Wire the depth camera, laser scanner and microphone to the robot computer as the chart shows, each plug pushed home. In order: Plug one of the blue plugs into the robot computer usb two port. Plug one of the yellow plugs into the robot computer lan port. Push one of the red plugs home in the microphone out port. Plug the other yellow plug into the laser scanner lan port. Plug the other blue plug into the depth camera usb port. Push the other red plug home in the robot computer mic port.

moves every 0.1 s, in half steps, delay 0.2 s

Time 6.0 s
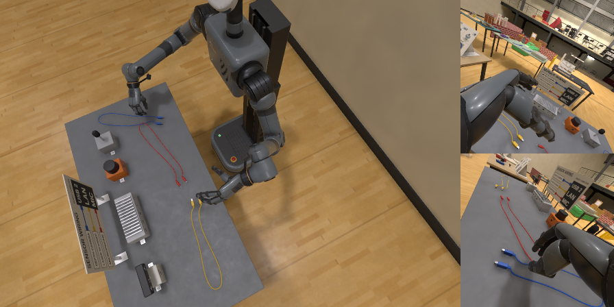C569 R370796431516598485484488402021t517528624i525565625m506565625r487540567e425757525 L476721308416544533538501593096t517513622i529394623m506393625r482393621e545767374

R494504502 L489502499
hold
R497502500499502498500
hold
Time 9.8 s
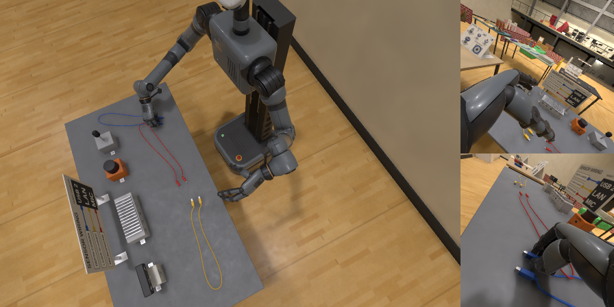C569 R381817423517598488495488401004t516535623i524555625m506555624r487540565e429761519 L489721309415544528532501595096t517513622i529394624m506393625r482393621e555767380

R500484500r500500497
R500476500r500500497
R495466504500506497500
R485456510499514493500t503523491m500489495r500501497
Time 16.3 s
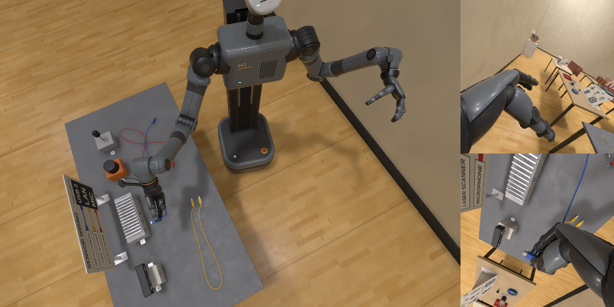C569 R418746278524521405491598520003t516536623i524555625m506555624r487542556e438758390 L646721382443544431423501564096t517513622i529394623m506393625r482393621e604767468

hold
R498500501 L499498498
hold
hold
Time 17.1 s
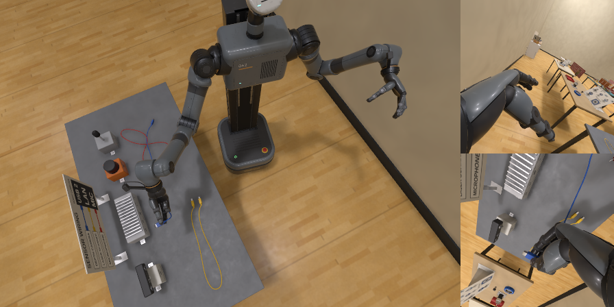C569 R422746276526521406490598519003t516536623i524555625m506555624r487542556e440758388 L647721384444544430422501562096t517513622i529394623m506393625r482393621e604767470

R498520501
R498538501e523514507
R497556503e532520510
R497576503500502500500
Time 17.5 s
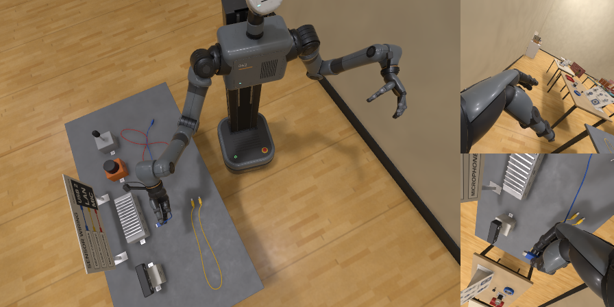C569 R422749276526521406490598519003t516536623i524555625m506555624r487542556e440758389 L647721384444544430422501563096t517513622i529394623m506393625r482393621e604767470

R493590504
R493598504
R492602506
R492602506500502500500
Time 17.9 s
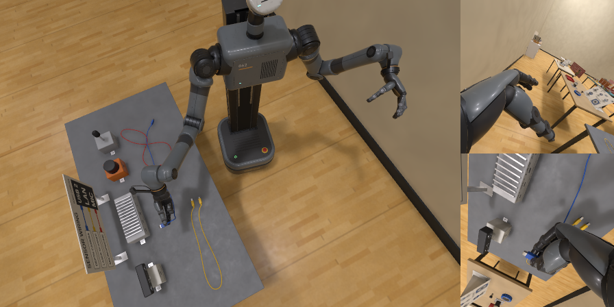C569 R420767277526521406491598519003t516536623i524555625m506555624r487542556e445763393 L647721384444544430422501563096t517513622i529394623m506393625r482393621e604767470

R494596505e505512525
R495580504
R495562504
R498544504
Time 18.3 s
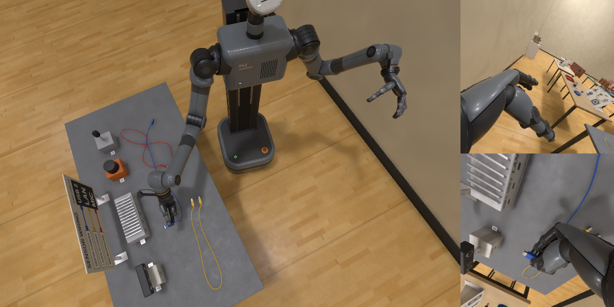C569 R419788278525521406491598519003t516536623i524555625m506555624r487542556e447767398 L647721384444544430422501563096t517513622i529394623m506393625r482393621e604767470

R500528503
hold
R500502500
hold
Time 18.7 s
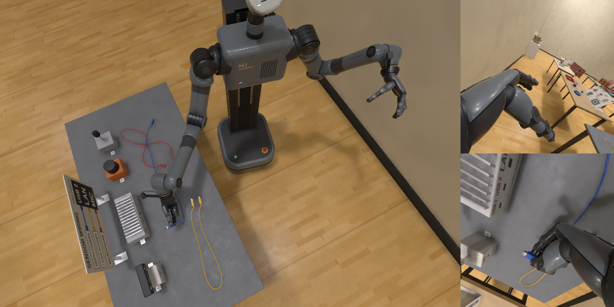C569 R418797278525521406491598519003t516536623i524555625m506555624r487542556e448768400 L647721384444544430422501563096t517513622i529394623m506393625r482393621e604767470

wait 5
R495504509499502498500
R485512523497502497500
R473524543495500494500
R464532558494500492500
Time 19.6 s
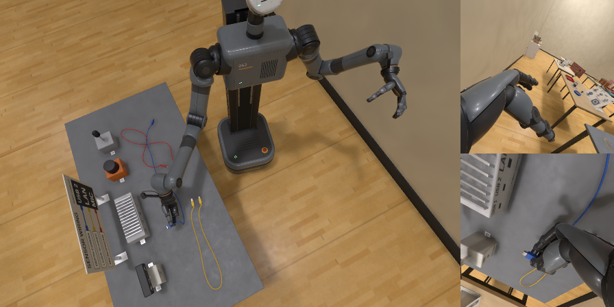C569 R418797279525521405491598519003t516536623i524555625m506555624r487542556e448768400 L647721384444544430422501563096t517513622i529394623m506393625r482393621e604767470

R462534564492500491500
R464534563492500491500
R470526548495500494500
R481516531498500494500
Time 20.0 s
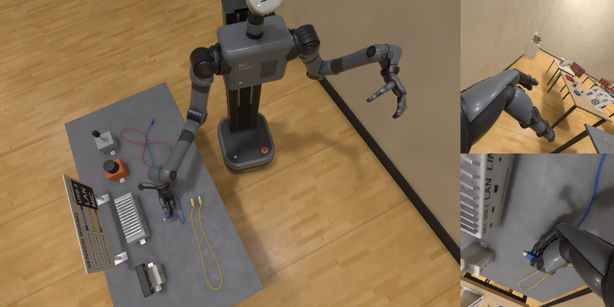C569 R411803290525515404497599515003t516536623i524555625m506555624r487542556e447771410 L647721384444544430422501563096t517513622i529394624m506393625r482393621e604767470

R491508515e490502513
R498504504500500500500
hold
hold
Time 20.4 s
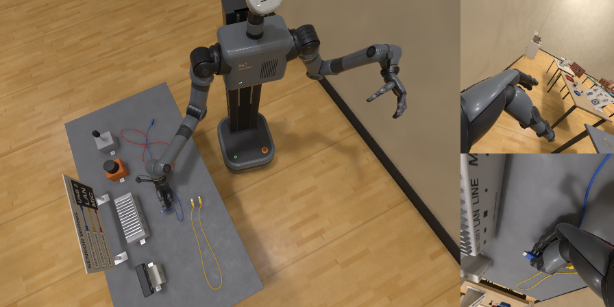C569 R407807297526512404501599512003t516536623i524555625m506555624r487542556e446772415 L647721384444544430422501563096t517513622i529394623m506393625r482393621e604767470

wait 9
R497500500
R488500495
R476502489
R458504480
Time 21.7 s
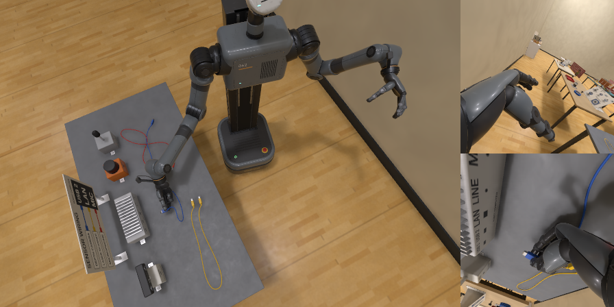C569 R407807297526512404501599512003t516536623i524555625m506555624r487542556e446772416 L647721384444544430422501563096t517513622i529394623m506393625r482393621e604767470

R444504473
R438504471
R439504473
R453502477
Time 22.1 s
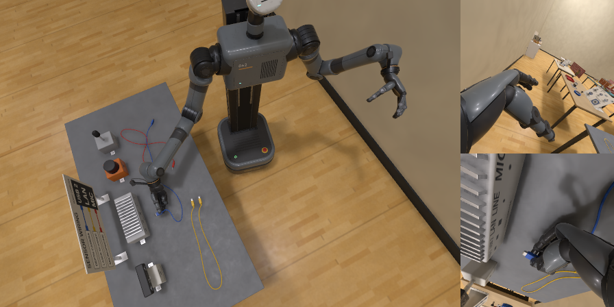C569 R398807293526512404501599512003t516536623i524555625m506555624r487542556e440769409 L647721384444544430422501563096t517513622i529394624m506393625r482393621e604767470

R467502485501500502500
R484500493
hold
hold
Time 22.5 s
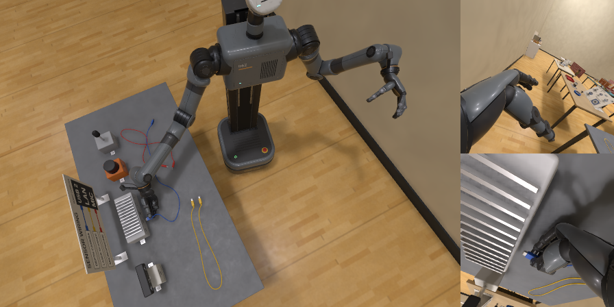C569 R388808288526512404500599512003t516536623i524555625m506555624r487542556e433763401 L647721384444544430422501563096t517513622i529394624m506393625r482393621e604767470

hold
hold
hold
R500502500
hold
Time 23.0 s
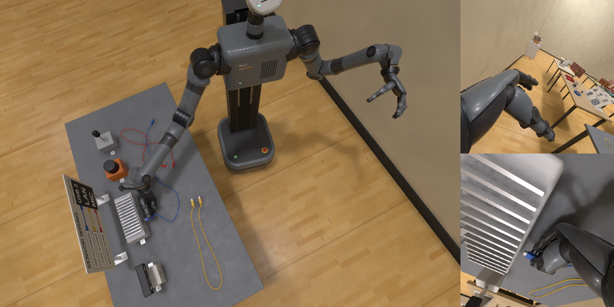C569 R387808288526512404500599513003t516536623i524555625m506555624r487542556e433762400 L647721384444544430422501563096t517513622i529394623m506393625r482393621e604767470

hold
hold
R496502498496500501500
R492506496491500502500
R489504496493500501500
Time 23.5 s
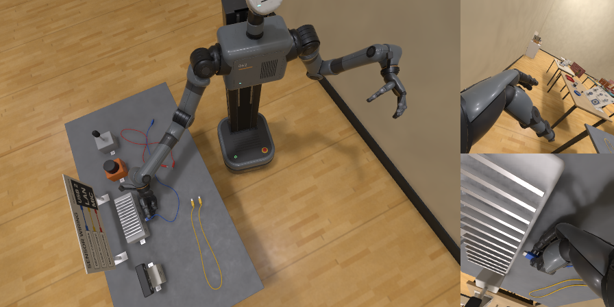C569 R387809288526512404500599513003t516536623i524555625m506555624r487542556e433762400 L647721384444544430422501563096t517513622i529394623m506393625r482393621e604767470

R488500495
R489500493
R491500495
R492498496
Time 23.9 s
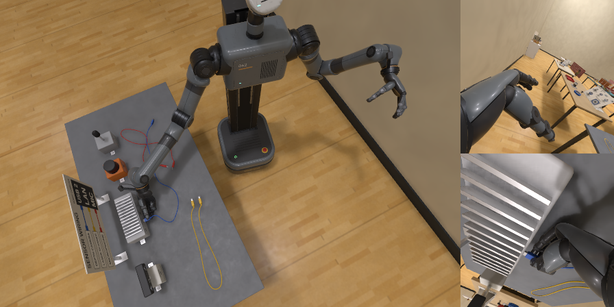C569 R385809287526508404500600508003t516536623i524556625m506555624r487542556e432761399 L647721384444544430422501563096t517513622i529394624m506393625r482393621e604767470

hold
hold
R491498495t504527488i499484493m500487493r500501500
R488498495t506535483i498480491m500483491
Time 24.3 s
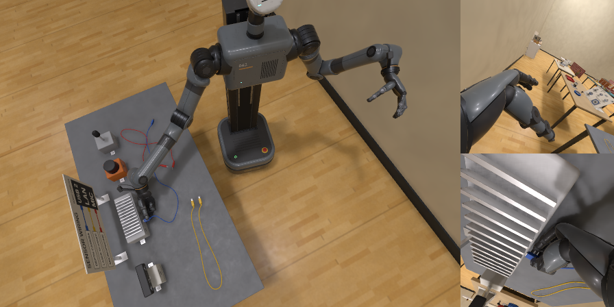C569 R385809287526508404500600509003t516536623i524555625m506555624r487542556e431760397 L647721384444544429422501562096t517513622i529394623m506393625r482393621e604767470

R485496494t506536482i498479491m500482490
R484496493i498479490
R482496491t507536481i498478490
R481496490t507537481m500481489
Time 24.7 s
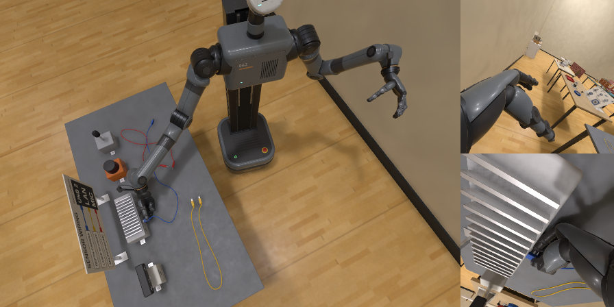C569 R384809286526509404500600509002t515537623i524555625m506555625r486543556e431759396 L648721384444544429422501562096t517513622i529394623m506393625r482393621e604767470

hold
R486496493
hold
hold
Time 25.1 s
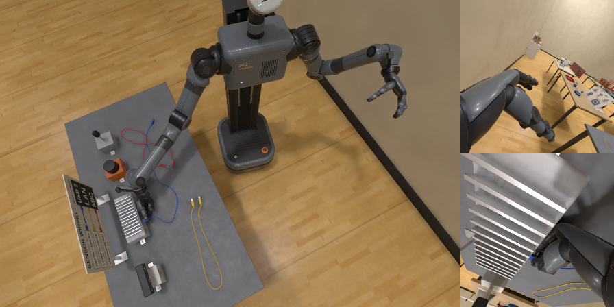C569 R383810286527509404500600509002t514537623i524555625m506555625r486543556e430757395 L648721384444544429422501562096t517513622i529394623m506393625r482393621e604767470

R493498495
R497498497
R503500500
R504502502
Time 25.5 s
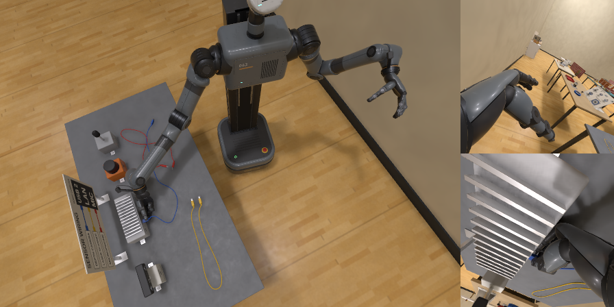C569 R383809286526509404500600509002t514537623i524555625m506555625r486543556e430758395 L648721384444544429422501562096t517513622i529394623m506393625r482393621e604767470

R504502502
R504502502 L501500502
R506502501
L501500502
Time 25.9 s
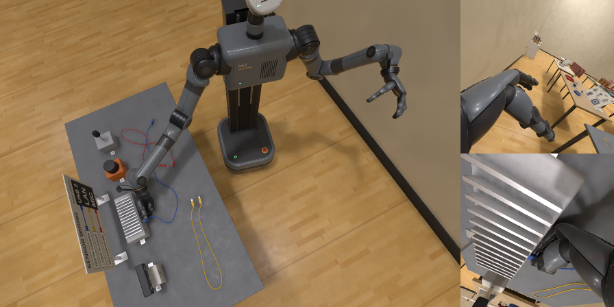C569 R383809286526508404499600509002t515537623i524555625m506555625r486543556e431759397 L647721384444544430422501563096t517513622i529394623m506393625r482393621e604767470

Rt506536482 L501500502
R504502502t505527488i499485493m500488493r500499502
R501502502t503507497i500500498m500500498r500497506
Rt501493500i501511500m500509500r500499506
R500504503t501491500i501512500m500511500r500499506
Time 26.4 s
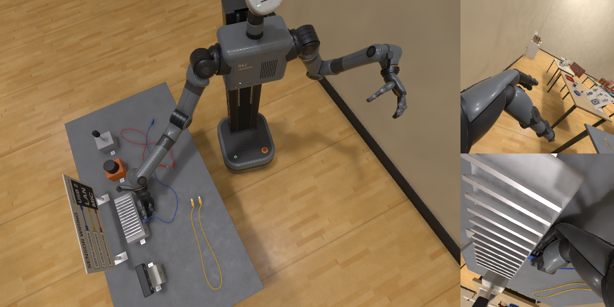C569 R383809286525508404499600508003t516536623i524555625m506555625r487542557e431759397 L647721384444544430422501563096t517513622i529394623m506393625r482393621e604767470

R498506507499500498500t500490501i501509500m500511501r500500506
R494510515t500495501i500503500m500511501r500499504 L496500495
R493510526t500499501i500499500m500511501
R497508534t500501500m500511501
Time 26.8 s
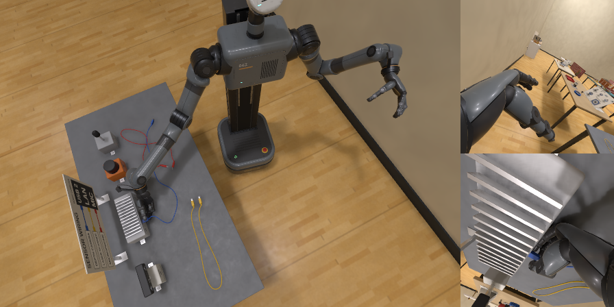C569 R383808286526507404499600507020t517527623i525567625m506561624r487540566e431759396 L648721385444544429422501562096t517513622i529394624m506393625r482393621e604767471

R509500536m500511502 L497498500
R523490535
R539478532m500507501
R548466528m500502500
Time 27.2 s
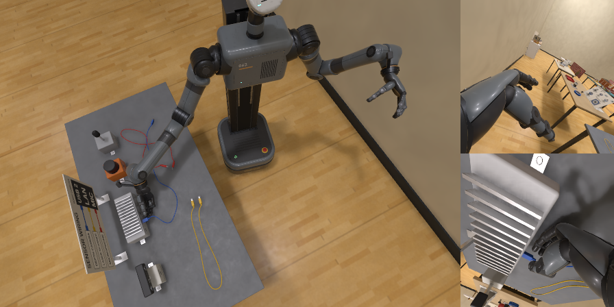C569 R384807292526508404500600508023t517528624i525566625m506568625r487540567e432762402 L647721384444544429422501562096t517513622i529394623m506393625r482393621e604767470

R541470521m500495500
R527480514m500493500
R514492504 L500500500
Rm500497499
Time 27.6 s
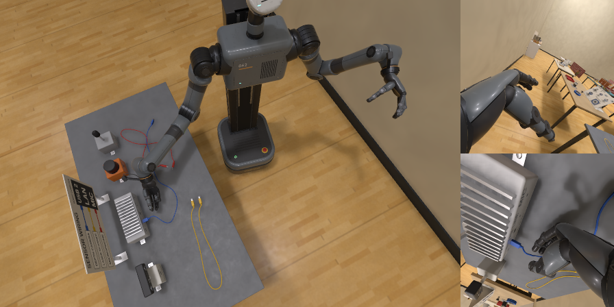C569 R392801298525508404500600508023t517528624i525566625m506570625r487540567e438769412 L647721384444544430422501563096t517513622i529394623m506393625r482393621e604767470

hold
hold
hold
hold
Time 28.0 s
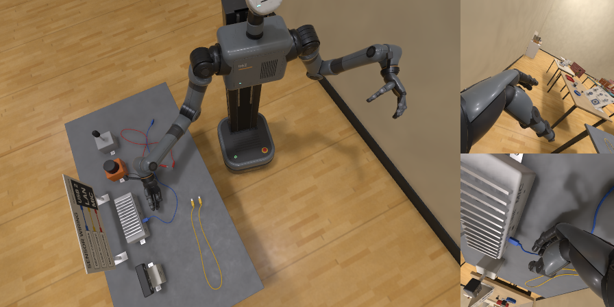C569 R393801298526508404500600508021t517528624i525566625m506565624r487540567e439770413 L647721384444544430422501563096t517513622i529394624m506393625r482393621e604767470

R503500503498494504500t500499500i500502500m500502500
R508500506495486509500
R516500513488472517500i500501500e482498522
R525500518482460522500t500499500
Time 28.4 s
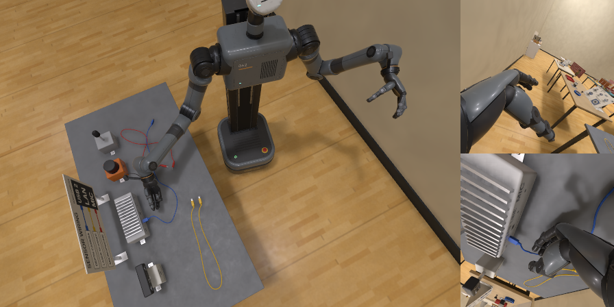C569 R394801298529507404497600507023t517528624i525567625m506566624r487540567e439770413 L647721384444544430422501563096t517513622i529394623m506393625r482393621e604767470

R533500522476448530500
R540498524471438537500
R544498526468434539500
R547498526466432541500
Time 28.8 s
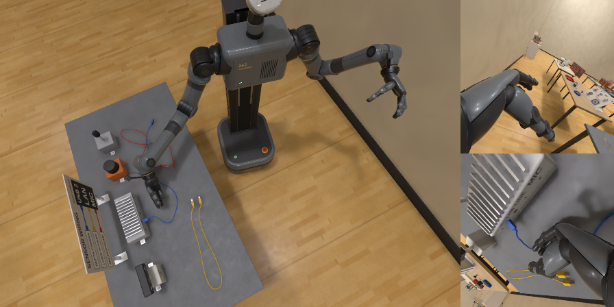C569 R401800302557503418478597488024t517527624i525567625m506567624r487540567e435769418 L647721384444544430422501563096t517513622i529394623m506393625r482393621e604767470

R550496526466432541500
R550494526465432539500
R553494524464432538500
R553494524461432537500
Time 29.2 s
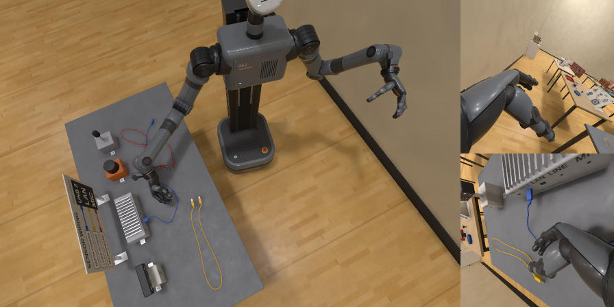C569 R413800309588509454466581451024t517526624i525567625m506567624r487540567e430767421 L647721384444544430422501563096t517513622i529394623m506393625r482393621e604767470

R556494524459432536500
R557492526459432536500
R561492527460430533500
R562492529458428531500
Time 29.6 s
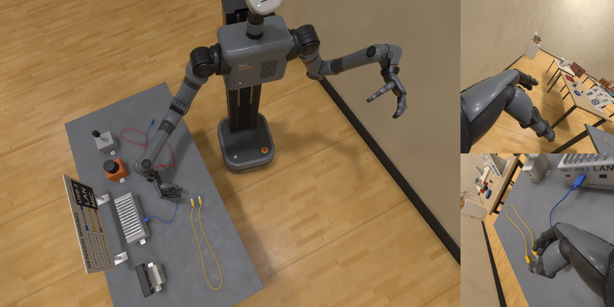C569 R425800316596529496481553417024t517526624i525567625m506567624r487540567e426765419 L647721384444544430422501563096t517513622i529394624m506393625r482393621e604767470

R565492529457428530500
R565492529459428529500
R568492532459426526500
R569492534459426523500
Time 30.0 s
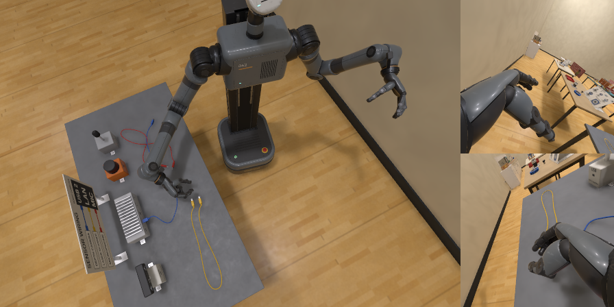C569 R439799324578555531520524405024t517526624i525567625m506567624r487540567e425763416 L647721384444544430422501563096t517513622i529394624m506393625r482393621e604767470

R570492535461426519500
R572494537463424515500
R573494539463422512500
R574494540466422509500
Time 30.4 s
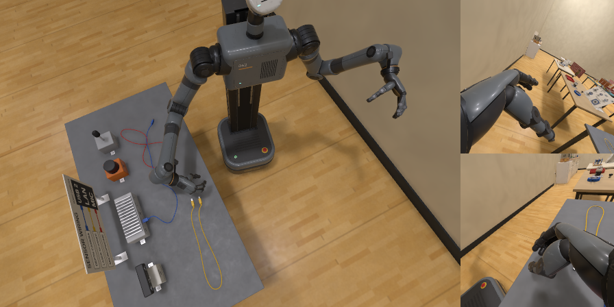C569 R453798332544578545567506426024t517526624i525567625m506567624r487540567e424762415 L647721384444544430422501563096t517513622i529394624m506393625r482393621e604767470

R575494542468422505500
R578494542471420503500e498490476
R579496546475418497500e492482468
R580496548479418494500e487474459
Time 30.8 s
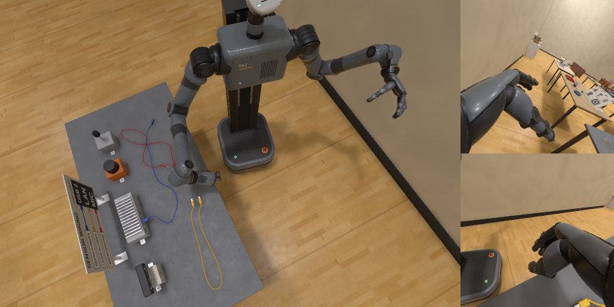C569 R468798340512591540597498476024t517526624i525567625m506567624r487540567e425762412 L647721384444544430422501562096t517513622i529394623m506393625r482393621e604767470

R580496548483420488500e493474454
R576496546486424486500e501476448
R567496541490436485500e504474448
R555498533496450485500e510482458
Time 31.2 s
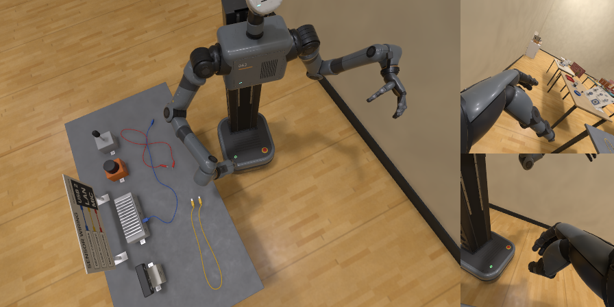C569 R485797350496596527593494537024t517526624i525567625m506567624r487540567e423757403 L647721384444544430422501562096t517513622i529394623m506393625r482393621e604767470

R539498522498466488500e514490470
R523498515499480493500e509492480
R509498508500490497500
hold
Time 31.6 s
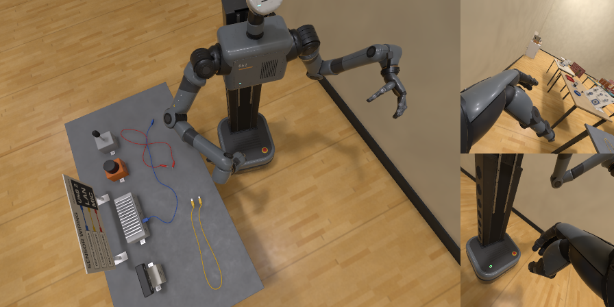C569 R495797356496598521574489566024t517526624i525567625m506567624r487540567e425753394 L647721384444544429422501562096t517513622i529394623m506393625r482393621e604767470

R500500500
hold
hold
B506500495
B517500485
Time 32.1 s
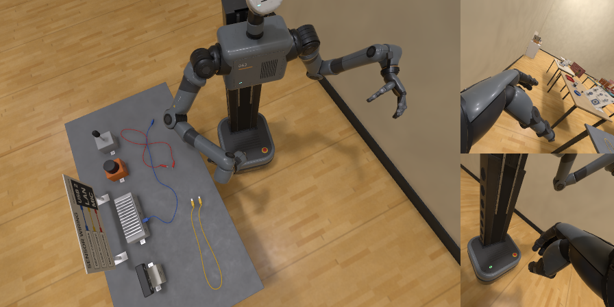C569 R496797357496598521572488568024t517526624i525567625m506567624r487540567e425753393 L647721384444544430422501563096t517513622i529394624m506393625r482393621e604767470

B529499474
L499502486 B540499463
R498506491 B549498456
B556497450
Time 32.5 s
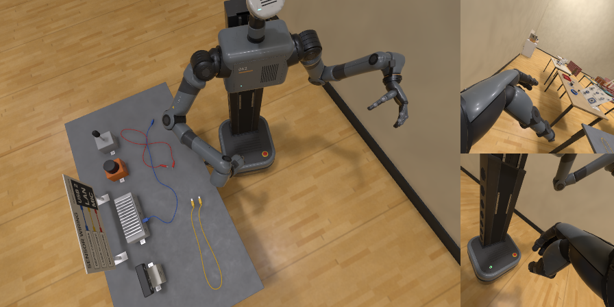C569 R492796350497598521576488564024t517526624i525567625m506567624r487540567e424753390 L645721369441544432425502567096t517513622i529394623m506393625r482393621e606767460

R497500500 L497500497 B561497445
B564497444
B565497443
B564496443
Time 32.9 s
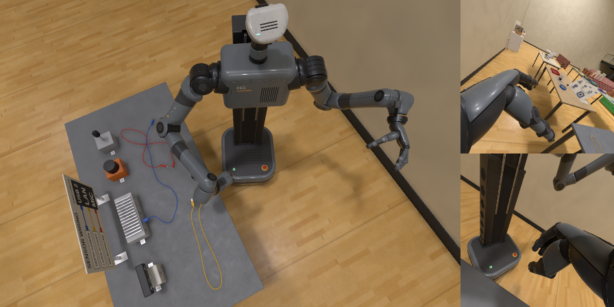C569 R479797330500598522585488552024t517526624i525567625m506567624r487540567e418753381 L632721325431544443437501577096t517513622i529394623m506393625r482393621e608767423

B560497447
B553497454
B545498462
B536499469
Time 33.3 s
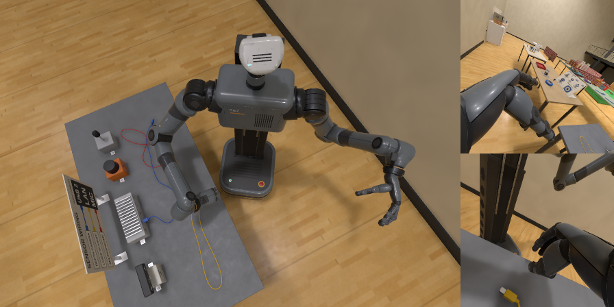C569 R461797310504598522592488537024t517526624i525567625m506567624r487540567e410753372 L611722279422544455451501587096t517513622i529394623m506393625r482393621e605767380

L504498507 B525499481
R503498503 B512499490
L505498509
hold
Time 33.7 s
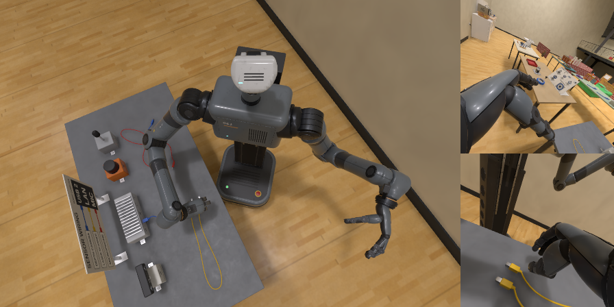C569 R451797301506598521595488529024t517526624i525567625m506567624r487540567e404753366 L598722258419544462458501591096t517513622i529394623m506393625r482393621e599767356

hold
hold
R499502496
hold
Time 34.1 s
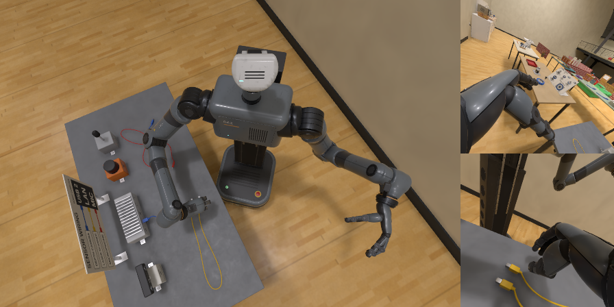C569 R452797302506598521595488529024t517526624i525567625m506567624r487540567e404753366 L599721260419544461458502591096t517513622i529394623m506393625r482393621e599767356

hold
hold
hold
R500502500
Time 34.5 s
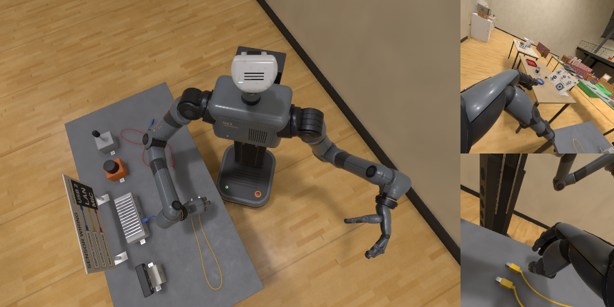C569 R451797302506598521595488529024t517526624i525567625m506567624r487540567e404753366 L599721259419544462458501591096t517513622i529394623m506393625r482393621e599767355

R498508501
R497518505
R492532509500502500500
R489546512
